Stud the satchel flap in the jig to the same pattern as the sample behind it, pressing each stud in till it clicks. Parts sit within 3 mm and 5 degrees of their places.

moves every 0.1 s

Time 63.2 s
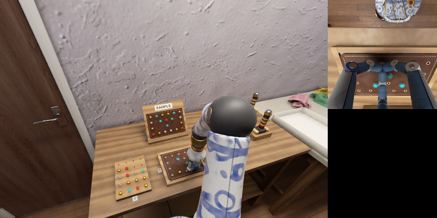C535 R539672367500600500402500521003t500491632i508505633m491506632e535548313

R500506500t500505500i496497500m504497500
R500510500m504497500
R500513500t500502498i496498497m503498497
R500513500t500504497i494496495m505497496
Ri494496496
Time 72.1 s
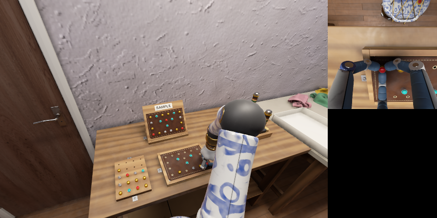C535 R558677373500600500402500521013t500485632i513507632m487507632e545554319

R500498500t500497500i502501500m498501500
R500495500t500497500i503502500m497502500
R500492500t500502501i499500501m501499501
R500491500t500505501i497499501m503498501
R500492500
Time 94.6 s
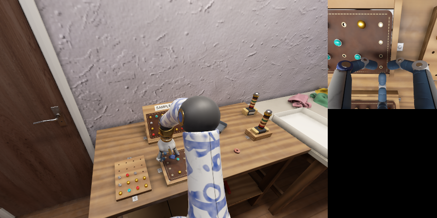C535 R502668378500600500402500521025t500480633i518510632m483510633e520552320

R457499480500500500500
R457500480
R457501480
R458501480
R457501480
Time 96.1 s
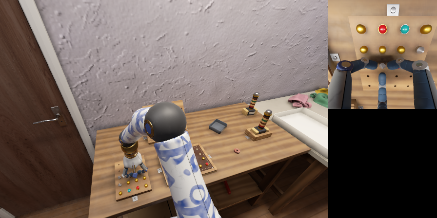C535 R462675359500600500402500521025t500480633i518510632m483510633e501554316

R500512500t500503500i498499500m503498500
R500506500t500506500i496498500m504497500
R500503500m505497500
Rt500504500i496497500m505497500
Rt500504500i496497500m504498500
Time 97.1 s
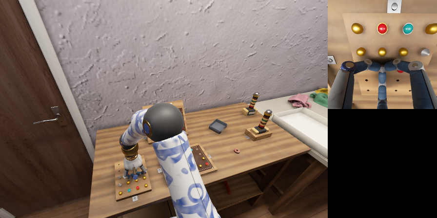C535 R461677359500600500402500521011t500487631i512507632m489506632e499556317

R500493500t500508495
R500486500
R502480500i488494492
R513482501
R526488502
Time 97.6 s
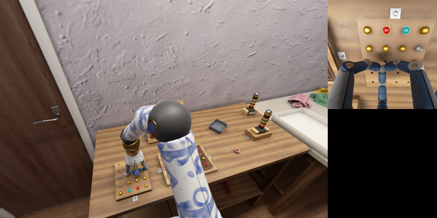C535 R465669359500600500402500521011t500487631i512507632m489506632e503552314

R538493502
R546496502
R549498503
R549499503
R549500503
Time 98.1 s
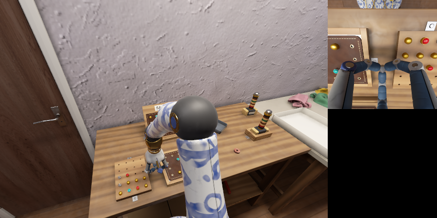C535 R491668361500600500402500521011t500487631i512507632m489506632e515547310

R549500502
R549500502
R549501503
R549501503
R547501503
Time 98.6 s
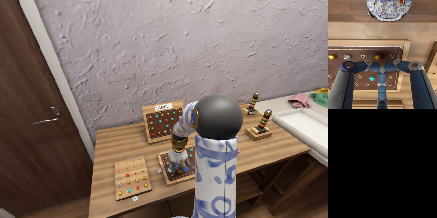C535 R518668363500600500402500521011t500487631i512507632m489506632e526545309

R540502502
R531503502
R517502501500500500500
hold
R500500500
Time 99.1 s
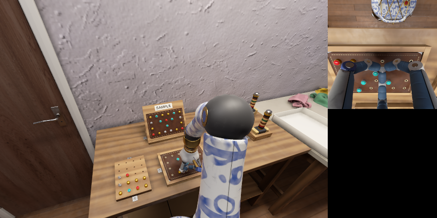C535 R529669363499600500402499521011t500487631i512507632m489506632e531546309

hold
R500502500
R500509501
R499517502
R499517501
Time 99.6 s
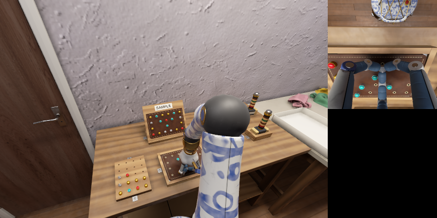C535 R529675364500600500402500521011t500487631i512507632m489506632e531547312

R500512500
R500506500
R500502500
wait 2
Rt500504498i494497496m506496496
R500500500t500499500i499500500m501500500
Ri501500500m499500500
R500499500t500498500i501501500m499501500
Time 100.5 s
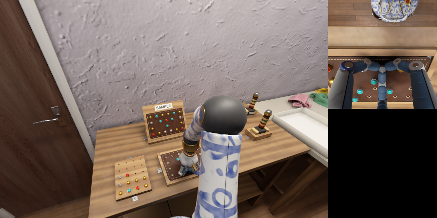C535 R529677364500600500402500521013t500485632i513507632m488506632e532549315

Rt500498500i502501500m498501500
R500499500t500497500i502501500m498502500
R500495500t500497500i503502500m497502500
R500491500t500503501i498499501m502499501
R500490500t500505501i496498501m504498501
R500490500
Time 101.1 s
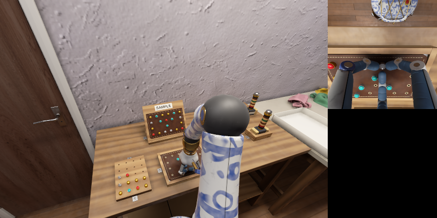C535 R529673364500600500402500521015t500485633i514508633m487507633e531547313

R500493500t500505500i495498500m505497500
Rt500505500i495498500m505497500
Rt500505500i495497500m505497500
R500501500t500505500i495497500m505497500
R500503500t500505499i495497499m504498499
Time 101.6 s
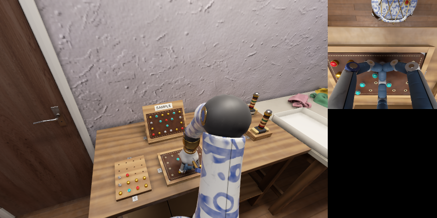C535 R529672364500600500402500521000t500492633i508504634m493504634e531547311

R500506500t500503498i496498497m504498497
R500510500t500503497i495497496m505497496
R500514500t500504497i494496495m507496495
R500513500t500505498
hold
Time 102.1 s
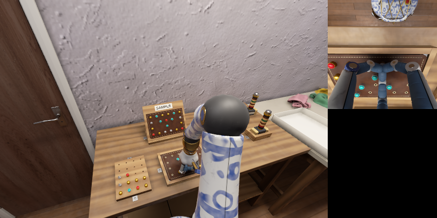C535 R529674365500600501402500521000t500492631i508504631m493504632e531548314

Ri493496498
hold
R500510500t500504500i495497499m505497498
R500500500t500501500i498499500m502499500
R498491500t500499500i501500500m499500500
R488487499t500498499i501501499m498501499
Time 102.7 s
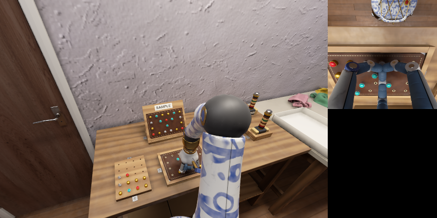C535 R528671364500600500402500521001t500491632i508505632m493504633e531547311

R475488498t500492500i507504500m493504500
R463494497t500489501i509505500m490506500
R455497496i508505501
R452498495
R452498496t500498500
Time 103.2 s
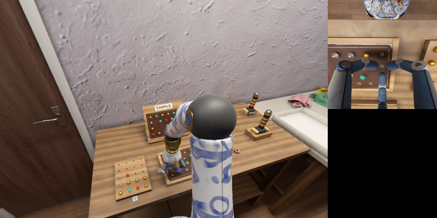C535 R506668362500600500402500521023t500480632i517510632m483510632e523545309

R452499496500500500500
R452500495i501500500
R452500495
R453501496
R452501496
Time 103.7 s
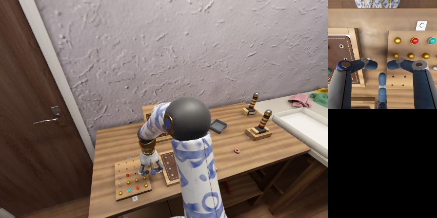C535 R482668359500600500402500521025t500480632i518510633m483510632e512547311

R452501496
R452501495
R453502496
R460503496
R470503497
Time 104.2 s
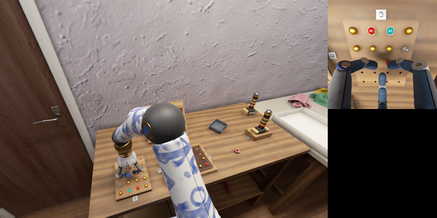C535 R455670356500600500402500521025t500480632i518510633m483510632e500553313

R484502499
hold
R500499500
hold
hold
hold
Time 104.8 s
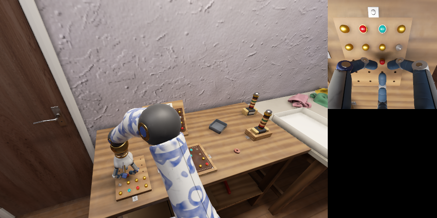C535 R452670356500600500402500521025t500480632i518510633m483510632e497554314

R500510500
R500519500
R500518500
R501512499t500503500i498499500m502499500
R501506499t500505500i496498500m504498500
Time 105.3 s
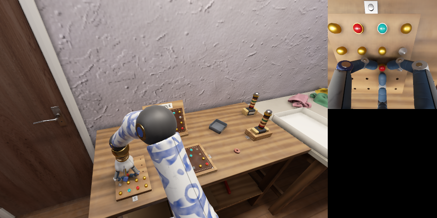C535 R452677356500600500402500521024t500480632i517510633m483510632e495557317

R500503500
Rt500504500i496498500m504498500
Rt500504500i496498500m504498500
Rm504498501
Rt500500499i498499499m501499499
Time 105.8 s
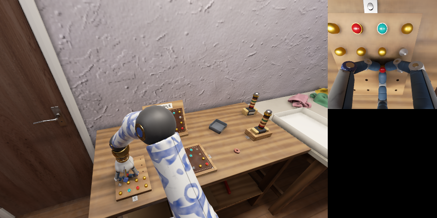C535 R452677356500600500402500521013t500486633i513507633m488508633e495557317

Rt500503497i494496495m506496495
Rt500507494i489494491m511493491
R501498500t500509494i488493491m512493491
R500493500t500508495i489494492
R500485500m511494492
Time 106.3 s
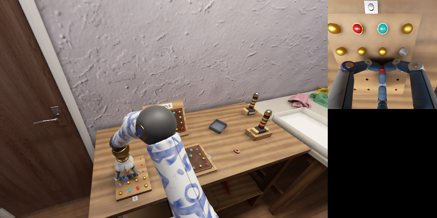C535 R452676356500600500402500521011t500487631i512506631m488507631e495557316

R502480500
R513482500
R526488500
R539493501
R547496501
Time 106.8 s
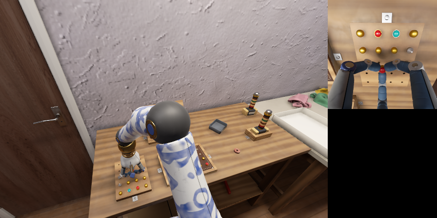C535 R463669356499600500402499521011t500487631i512506631m488507631e503550312

R550498501
R551499501
R550499501
R550500501
R550501501
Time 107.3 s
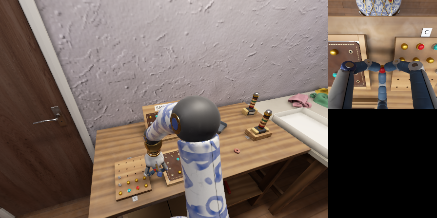C535 R490668357499600500402499521011t500487631i512506631m488507631e516545308

R549502501
R541503501
R532503501
R518502500
hold
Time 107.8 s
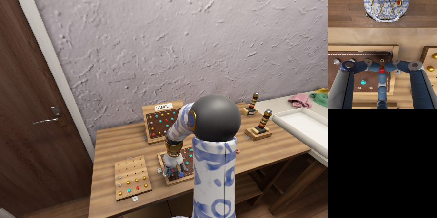C535 R510669358500600500402500521011t500487631i512506631m488507631e524544307

hold
hold
R499509500
R499518500
R499518500
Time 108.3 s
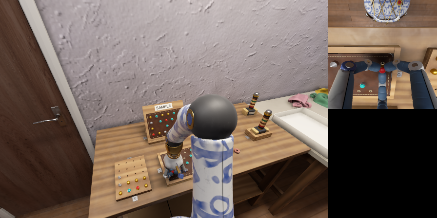C535 R510673358500600500402500521011t500487631i512506631m488507631e523546310

R499513500
R500507499
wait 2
R500500500t500504498i494497497m506496497
Rt500499500i499500500m501500500
Ri501500500m499500500
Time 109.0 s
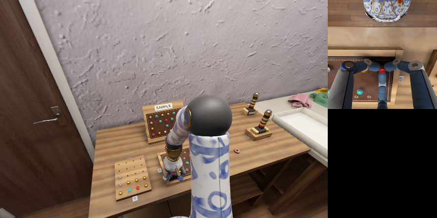C535 R510677358500600500402500521012t500485631i512507631m488507631e523547313

R500500500t500498500i502501500m499501500
R500499500t500498500m498501500
R500498500t500497500i502502500m498502500
R500495500t500497500i502502500m497502500
R500491500t500502501i499500501m501499501
R500490500t500505501i497498501m503498501
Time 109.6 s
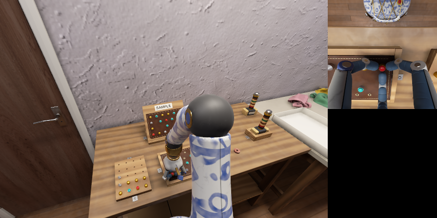C535 R510675358500600500402500521019t500482632i515509632m485509632e523546311

R500492500i497498501
R500496500t500504500i496498500m504498500
Rt500504500i496498500m504498500
Rt500504500i496498500m504497500
Rt500504500i496498500m504497500
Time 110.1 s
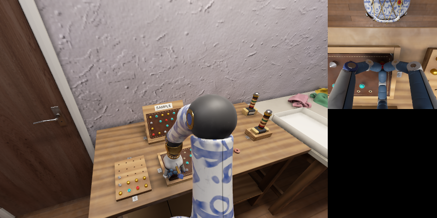C535 R510673358500600500402500521005t500490632i509506632m491506633e523545309

R500502500t500504500i496498500m504497500
R500506500t500504500i496497500m504498500
R500511500t500501500i499499499m502499499
R500514500t500504497i495497496m506497496
R500514500t500507495i490494492m510494492
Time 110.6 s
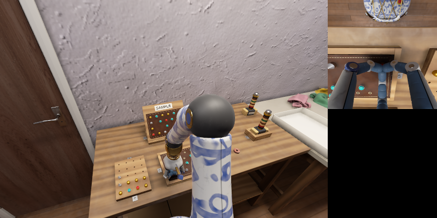C535 R510674358500600501402500521001t500492631i507504631m493504631e523546312

R500513500t500510495i486492491m514492491
hold
hold
R501498500t500506498i488494494m511494494
R499487500t500498500i497499498m503499498
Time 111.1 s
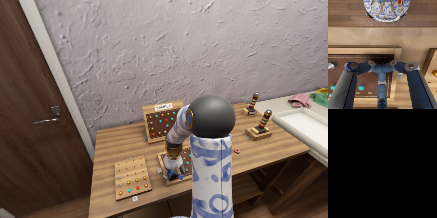C535 R510673358500600500402500521000t500494631i507503632m493503632e523546310

R488484499t500489501i507505500m493505500
R474487498t500486502i511507501m489508501
R462493498t500489502
R455497498t500495501
R452499497e477504503
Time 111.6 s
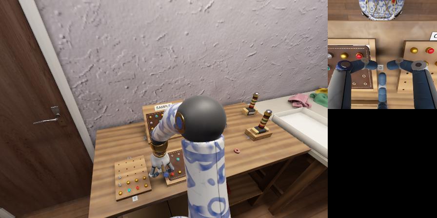C535 R491668356500600500402500521024t500480633i517510633m483510633e517545308

R451499497m499500500
R451499497
R451500498
R451501497
R452501497
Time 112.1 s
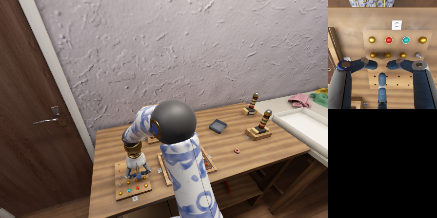C535 R464669354500600500402501521025t500479633i518510633m482510633e505549310

R452501497
R453502498
R459503498
R469503498
R484502499
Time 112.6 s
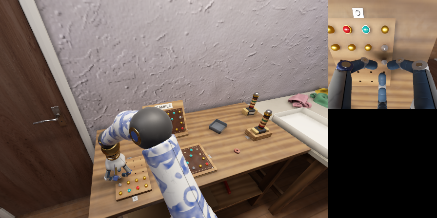C535 R443670353500600499402500521025t500479633i518510633m482510633e493556313

R495501500
hold
hold
R501509499
R501518499
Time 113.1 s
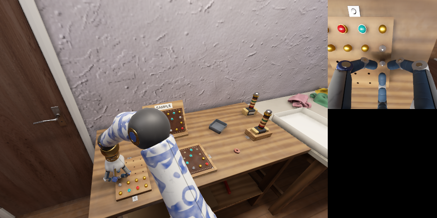C535 R442671353500600500402500521025t500479633i518510633m482510633e491557314

R500517500
R500512500t500503500i498498500m502499500
R501507500501500500500t500505500i496497500m504498500
Rt500505500i496497500m504498500
R500501500t500504500i496498500m504498500
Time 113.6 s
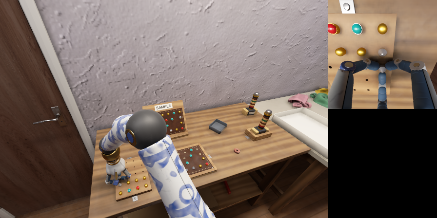C535 R442677353500600500402500521017t500484633i515508632m485509632e489559315

Rt500504500i496498500m504498500
Rt500504500i496498500m504498500
Rt500500499i498499499m502499499
Rt500504497i493496495m507496495
R501501500t500507494i488494491m511493491
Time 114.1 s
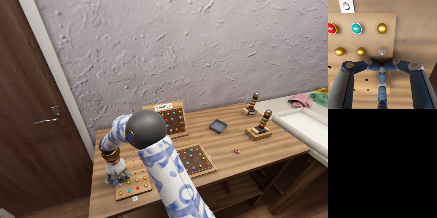C535 R442677353500600500402500521011t500486632i512506632m488507632e489559315

R501498500t500509494i488493491m512493491
R500493500
R500485500t500508495
R502480501
R513483504
